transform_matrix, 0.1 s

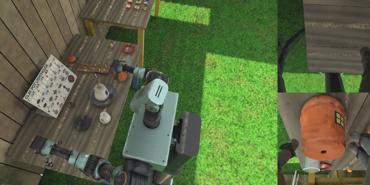R 430 -637 78, 7 -40 -92, 99 16 0, 90, tips 0 -54 146, 12 53 147, -12 53 146. L 600 158 212, 0 0 -100, 0 -100 0, 126, tips 0 75 145, 12 -74 147, -12 -74 147. Base. Camera 38 290 1444, 12 -48 -87, -97 -24 0
right matrix: -0.149 0.987 0.067 0.430 0.903 0.163 -0.398 -0.637 -0.403 0.002 -0.915 0.078; gripper: 0.090; thumb: 0.000 -0.054 0.146; index: 0.012 0.053 0.147; middle: -0.012 0.053 0.146
left matrix: 1.000 0.000 -0.002 0.600 0.000 -1.000 0.002 0.158 -0.002 -0.002 -1.000 0.212; gripper: 0.126; thumb: 0.000 0.075 0.145; index: 0.012 -0.074 0.147; middle: -0.012 -0.074 0.147
base: 0.000 0.000 0.000

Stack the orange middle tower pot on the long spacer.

right matrix: -0.148 0.987 0.068 0.430 0.903 0.163 -0.398 -0.637 -0.404 0.002 -0.915 0.078; gripper: 0.078; thumb: 0.000 -0.046 0.146; index: 0.012 0.049 0.147; middle: -0.012 0.048 0.146
left matrix: 1.000 0.000 -0.001 0.600 0.000 -1.000 0.001 0.158 -0.001 -0.001 -1.000 0.212
